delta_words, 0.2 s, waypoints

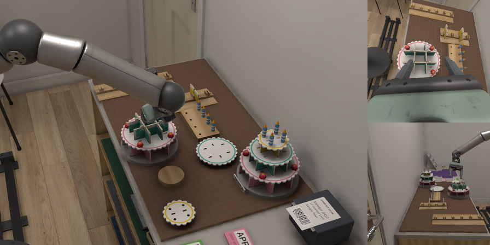R -66 840 1116, -17 72 67, 86 -23 45, 82. Base. Camera 1004, 1 62 79, 100 -1 0

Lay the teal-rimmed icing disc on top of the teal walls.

R right 35 down 3 near 27 tipaway 4 ccw 1 tipright 14 close 6 B500500500
